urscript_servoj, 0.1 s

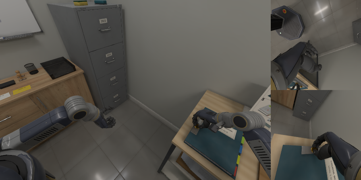R joints 72 53 -78 100 61 -69 -11, 493 -262 52, 1 0 -100, 86 50 1, 6, tips 10 38 122, 24 56 124, 6 62 125, -10 42 57, -22 41 52. L joints 77 66 -92 124 61 -75 -154, 445 218 102, 84 -34 -43, 43 -9 90, 47, tips 15 -16 124, 21 -78 125, 4 -78 125, -13 -78 122, -28 -80 109. Torso joints 527. Base. Camera 114 17 596, 74 14 -66, 19 -98 0
servoj([1.2551, 0.9293, -1.3582, 1.7499, 1.0718, -1.2005, -0.1987]) # right
rq_move(239) # right
set_thumb([0.010, 0.038, 0.122]) # right
set_index([0.024, 0.056, 0.124]) # right
set_middle([0.006, 0.062, 0.125]) # right
set_ring([-0.010, 0.042, 0.057]) # right
set_little([-0.022, 0.041, 0.052]) # right
servoj([1.3497, 1.1543, -1.6005, 2.1627, 1.0649, -1.3119, -2.6939]) # left
rq_move(130) # left
set_thumb([0.015, -0.016, 0.124]) # left
set_index([0.021, -0.078, 0.125]) # left
set_middle([0.004, -0.078, 0.125]) # left
set_ring([-0.013, -0.078, 0.122]) # left
set_little([-0.028, -0.080, 0.109]) # left
set_torso([0.527])
set_base([0.000, 0.000, 0.0000])

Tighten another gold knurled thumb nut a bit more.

servoj([1.2561, 0.9248, -1.3641, 1.7400, 1.0676, -1.1982, -0.2050]) # right
rq_move(196) # right
set_thumb([0.015, 0.027, 0.124]) # right
set_index([0.025, 0.067, 0.125]) # right
set_middle([0.006, 0.067, 0.125]) # right
set_ring([-0.010, 0.040, 0.064]) # right
set_little([-0.021, 0.040, 0.057]) # right
servoj([1.3477, 1.1552, -1.5987, 2.1620, 1.0662, -1.3130, -2.6931]) # left
rq_move(131) # left
set_middle([0.004, -0.077, 0.126]) # left
set_little([-0.028, -0.081, 0.109]) # left
